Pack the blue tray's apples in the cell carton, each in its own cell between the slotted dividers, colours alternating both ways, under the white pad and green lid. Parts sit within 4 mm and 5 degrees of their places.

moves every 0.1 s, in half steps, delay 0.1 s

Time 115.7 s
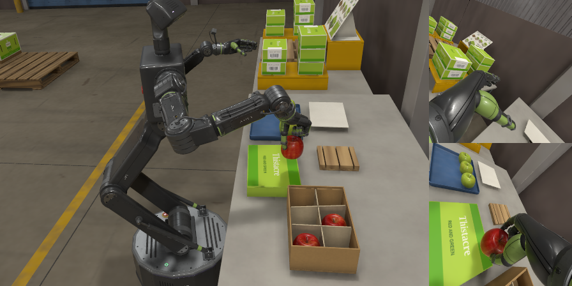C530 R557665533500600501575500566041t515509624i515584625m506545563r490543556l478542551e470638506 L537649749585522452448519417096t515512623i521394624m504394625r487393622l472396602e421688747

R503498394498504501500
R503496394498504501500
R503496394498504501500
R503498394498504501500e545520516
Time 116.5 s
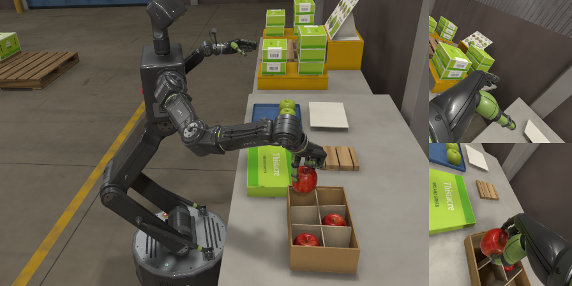C530 R558667490500600501579499562041t514509624i515584625m506545563r490543556l478542551e481643510 L537649748585522452448519417096t515512623i521394624m504394625r487393622l472396602e421688747

R500512500
R499506502
hold
hold
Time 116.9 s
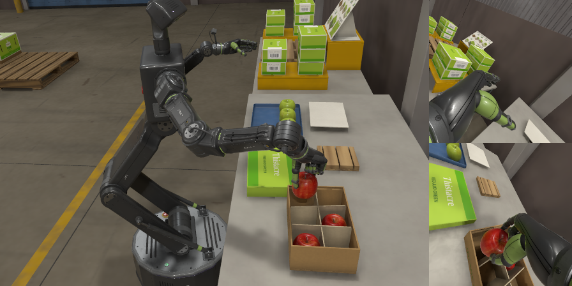C530 R558671490500600500579500562041t514509624i515584625m506545563r490543556l478542551e482643510 L537649749585522452448519417096t515512623i521394624m504394625r487393622l472396602e421688747

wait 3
R500496506
R500496506502500499500
hold
R499496502500500500500
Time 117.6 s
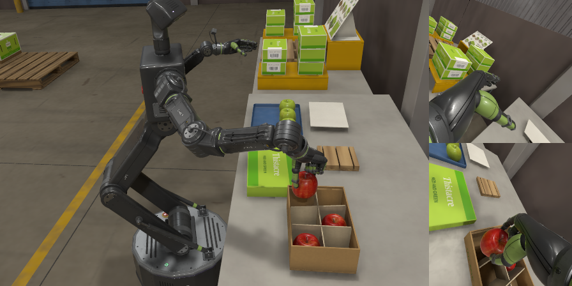C530 R558671490500600500579500562041t514509624i515584625m506545563r490543556l478542551e481644510 L537649748585522452448519417096t515512623i521394624m504394625r487393622l472396602e421688747

hold
R499498502
R499508504
R498520509498502501500
R498530507
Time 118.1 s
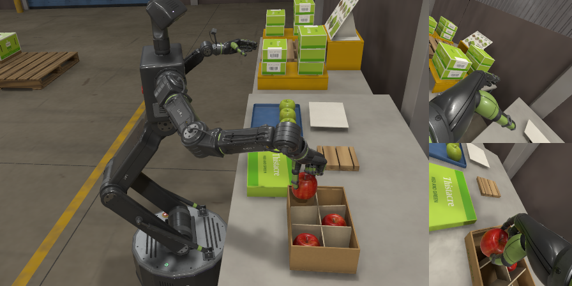C530 R558673491500600500579500561041t514509624i515584625m506545563r490543556l478542551e481644510 L537649749585522452448519417096t515512623i521394624m504394625r487393622l472396602e421688747

R499534502
R499536502
R499538502
R499538502
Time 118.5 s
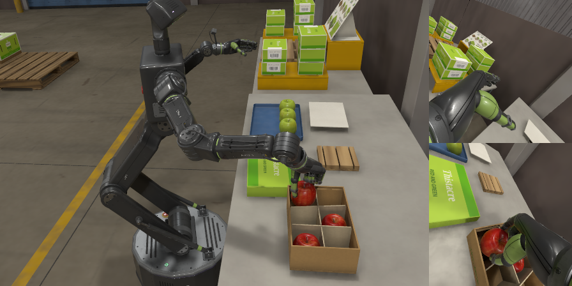C530 R558681491500600500579501561041t514509624i515584625m506545563r490543556l478542551e478646509 L537649748585522452448519417096t515512623i521394624m504394625r487393622l472396602e421688747

R501536502
R499534502
R499532502
R499526502
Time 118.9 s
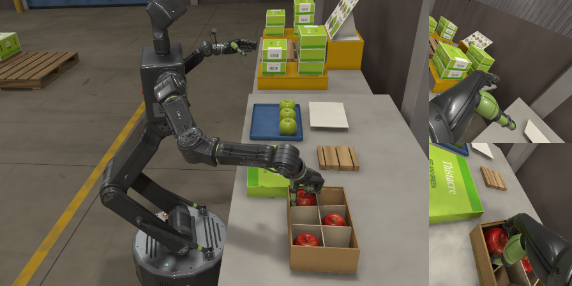C530 R558690491500600500579501561041t514509624i515584625m506545563r490543556l478542551e477648509 L537649748585522452448519417096t515512623i521394624m504394625r487393622l472396602e421688747

R498518501
hold
R501498502
hold
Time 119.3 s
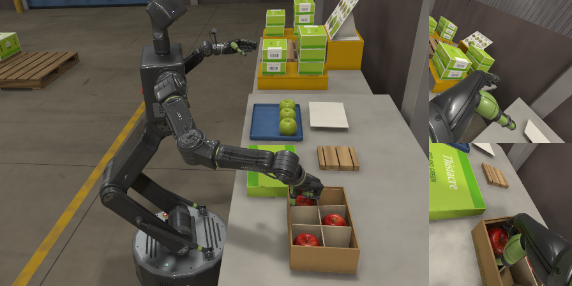C530 R558694491500600500579501561041t514509624i515584625m506545563r490543556l478542551e476650509 L537649748585522452448519417096t515512623i521394624m504394625r487393622l472396602e421688747

hold
R499498502t501514499i501486499
Rt500505500i500495500
R499494502t500499500i500501500
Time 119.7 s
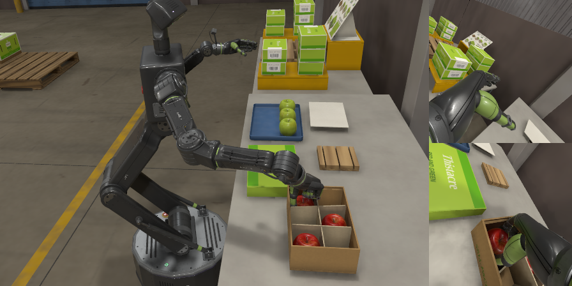C530 R558694491500600500579501561041t514509624i515584625m506545563r490543556l478542551e477650509 L537649748585522452448519417096t515512623i521394624m504394625r487393622l472396602e421688747

R499484502t500499500i500501500
R499472502i500501500
R501454502
R501438502m500499504r500498502l500499501
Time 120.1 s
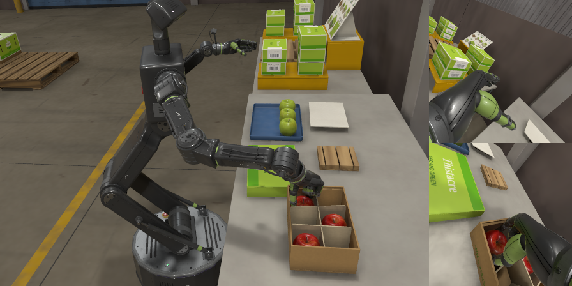C530 R558690491500600500579500561043t514508624i515586625m506545563r490543556l478542551e476649509 L537649749585522452448519417096t515512623i521394624m504394625r487393622l472396602e421688747

R500420500m500500506r500498506l501498505
R498412501500502500500m500500506r500500505l500499503
R490430495500512500500m500500506r500500503l501498505
R481456487500522500500m500499505r500500502l501499504
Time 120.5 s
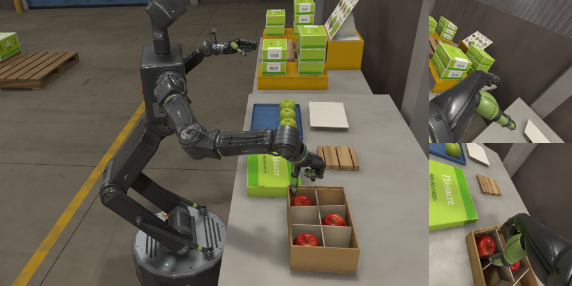C530 R558673491500600500580500559043t514508624i515586625m506545569r490541561l478541555e479645509 L537649749585522452448519417096t515512623i521394624m504394625r487393622l472396602e421688747

R476480482500530500500m500499504r500500502
R475494480500534500500r500500502l500500502e425412479
R478498482500536500500r500500502l500500502e434392491
R478500482500538500500r500500502e450408501
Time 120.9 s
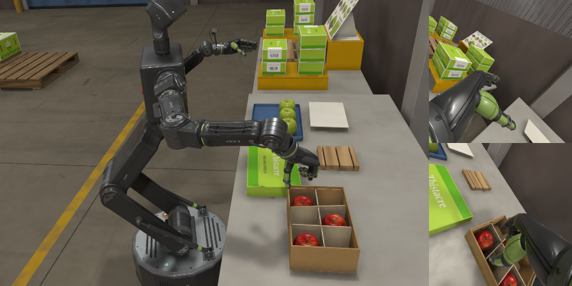C530 R553670487499600499592501539042t514508624i514586625m506543574r490541564l479539559e467633505 L537649748585522452448519417096t515512623i521394624m504394625r487393622l472396602e422688748

R477502480500538500500e458430506
R475504478500538500500r500499501
R475504478500536500500r500499501
R475504478500536500500
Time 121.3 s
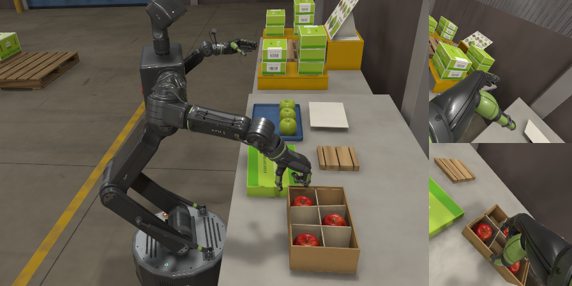C530 R547671482499600500599501511042t514508624i515586625m506543574r490541566l478539560e457616506 L537649749585522452448519417096t515512623i521394624m504394625r487393622l472396602e422688748

R478510482500534500500
R481516485500528500500
R489526491500516500500
R498532499 L501500502
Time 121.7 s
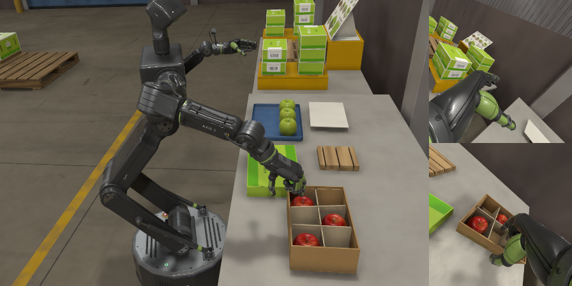C530 R542674478500600500599500488042t514508624i515586625m506543574r490540566l479539560e453609508 L537648749585521452448519417096t515512623i521394624m504394625r487393622l472396602e422688748

R502526501
R502514501
R501506502
R499502502
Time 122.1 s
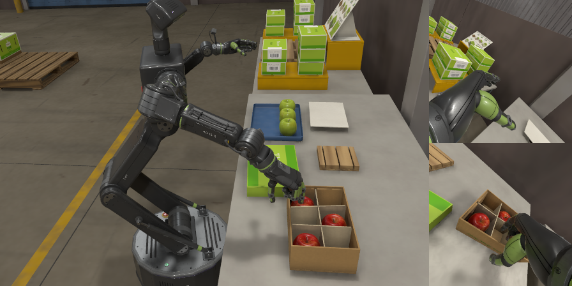C530 R543679477500600501599500487042t514508624i515586625m506543574r490540566l479539560e453611508 L537648748585522452448519417096t515512623i521394624m504394625r487393622l472396602e422688748

hold
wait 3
R502498501
hold
R502498501
